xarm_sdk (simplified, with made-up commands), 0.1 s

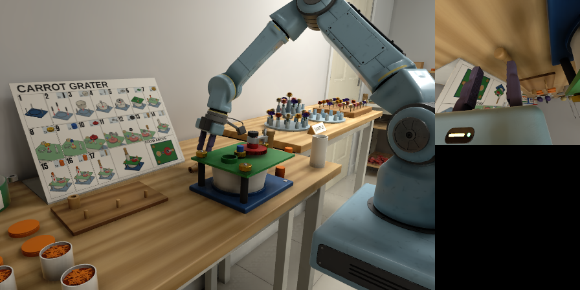R 583 74 65, 8 30 -95, -96 28 1, 39. Camera -3 691 328, 64 -72 -28, -75 -67 2
arm.set_servo_cartesian([582.7, 74.5, 64.6, 179.6, 17.9, -106.3])
arm.set_gripper_position(456)

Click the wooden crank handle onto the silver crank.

arm.set_servo_cartesian([580.9, 73.5, 60.5, 179.6, 19.9, -99.3])
